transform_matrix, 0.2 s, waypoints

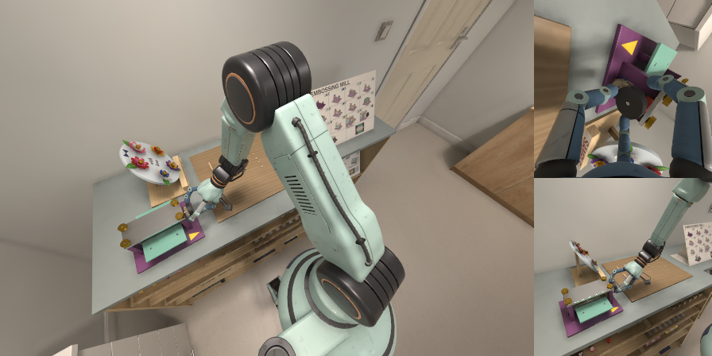R 408 278 69, -4 73 -68, 14 68 72, 59, tips 0 -17 147, 39 24 146, -42 27 145. Base. Camera 33 176 691, 50 -27 -82, -47 -88 0
matrix: -0.990 0.136 -0.041 0.408 0.062 0.677 0.733 0.278 0.128 0.723 -0.679 0.069; gripper: 0.059; thumb: 0.000 -0.017 0.147; index: 0.039 0.024 0.146; middle: -0.042 0.027 0.145
base: 0.000 0.000 0.000

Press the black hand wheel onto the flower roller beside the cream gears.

matrix: -0.990 0.133 -0.039 0.408 0.061 0.671 0.739 0.278 0.124 0.729 -0.673 0.068; gripper: 0.056; thumb: 0.000 -0.018 0.147; index: 0.039 0.023 0.146; middle: -0.039 0.022 0.147
